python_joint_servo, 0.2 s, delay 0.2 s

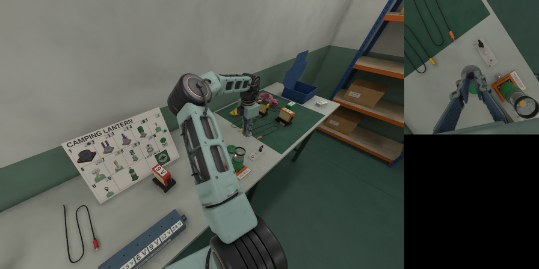R joints -5 59 -69 83 52 66 26, 502 -366 151, 1 -19 -98, -100 5 -1, 15. Torso joints 347. Base. Camera -2 103 691, 69 -28 -66, -38 -92 0
arm.servo_j([-0.086, 1.037, -1.205, 1.457, 0.909, 1.145, 0.449])
arm.gripper.move(0.015)
torso.move(0.347)
base.move(0.000, 0.000, 0.000)

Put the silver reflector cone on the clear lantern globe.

arm.servo_j([-0.358, 0.875, -1.350, 1.794, 0.837, 1.087, 0.397])
arm.gripper.move(0.010)
